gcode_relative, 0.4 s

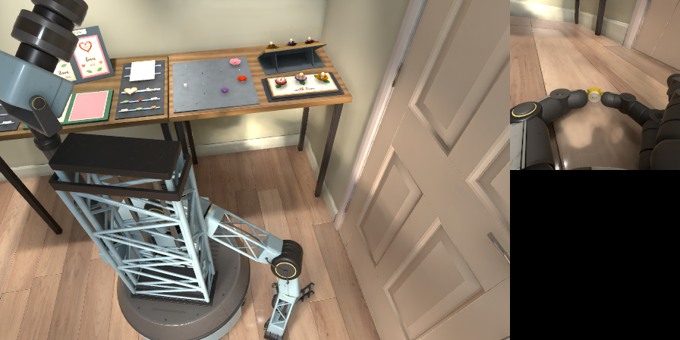R 77 -510 29, 95 -23 -19, -22 -97 10, 18, tips 0 -22 158, 30 111 167, 0 19 160, -30 117 164. Camera -615 -398 1691, 65 7 -75, 11 -99 0

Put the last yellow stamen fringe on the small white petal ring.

G91 G1 X-9.4 Y2.2 Z11.8 A0.0 B0.0 C0.0 S29.7
M100 (thumb) 0.0 -5.0 0.2
M100 (index) 0.0 7.9 -5.3
M100 (middle) 0.0 5.9 0.2
M100 (ring) 0.0 4.6 -3.7
